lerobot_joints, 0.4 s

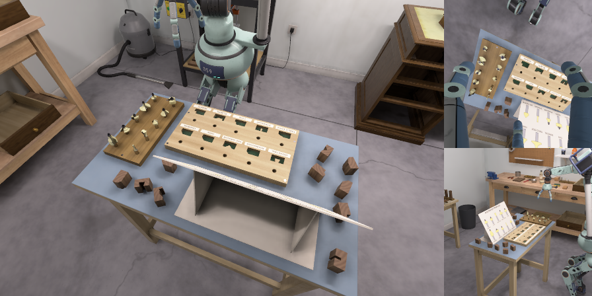R joints -15 -1 95 -3 76 -75, 393 97 307, 0 0 -100, 0 100 0, 142, tips 0 -82 147, 71 41 147, -71 41 147. Torso joints 215. Base. Camera 952 530 612, -54 -28 -79, -45 89 -1
{"j1.pos": -15.0, "j2.pos": -0.9, "j3.pos": 94.7, "j4.pos": -2.7, "j5.pos": 76.4, "j6.pos": -74.6, "grip.pos": 100, "thumb_x.pos": 0.0, "thumb_y.pos": -81.8, "thumb_z.pos": 146.7, "index_x.pos": 70.7, "index_y.pos": 40.7, "index_z.pos": 146.7, "middle_x.pos": -70.7, "middle_y.pos": 40.7, "middle_z.pos": 146.7, "t1.pos": 214.8, "forward.pos": 0.0, "left.pos": 0.0, "turn_left.pos": 0.0}

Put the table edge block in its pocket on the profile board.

{"j1.pos": -15.0, "j2.pos": -0.9, "j3.pos": 94.7, "j4.pos": -2.7, "j5.pos": 76.4, "j6.pos": -74.6, "grip.pos": 100, "thumb_x.pos": 0.0, "thumb_y.pos": -81.8, "thumb_z.pos": 146.7, "index_x.pos": 70.7, "index_y.pos": 40.7, "index_z.pos": 146.8, "middle_x.pos": -70.7, "middle_y.pos": 40.7, "middle_z.pos": 146.8, "t1.pos": 214.8, "forward.pos": 3.6, "left.pos": 35.4, "turn_left.pos": 0.4}
